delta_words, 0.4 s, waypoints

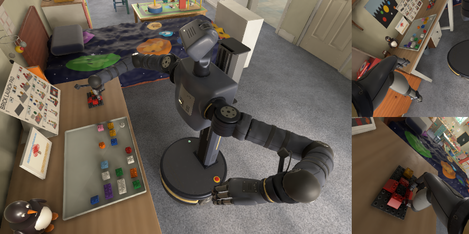R -511 877 974, -2 100 -2, -37 1 93, 15, tips 15 25 124, 15 65 125, 7 45 63, -10 42 56, -22 42 50. L 196 619 221, -1 100 0, 96 1 -27, 96, tips 15 12 123, 21 -106 124, 4 -106 125, -13 -107 122, -28 -104 102. Base. Camera 902, 1 74 67, 100 -2 0

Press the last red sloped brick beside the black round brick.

R down 2 tipaway 1 ccw 1 tipright 1 open 3t500497500i501502500m500500500r499500501l501499501 L left 3 up 1 away 1 tipaway 0 B501500500
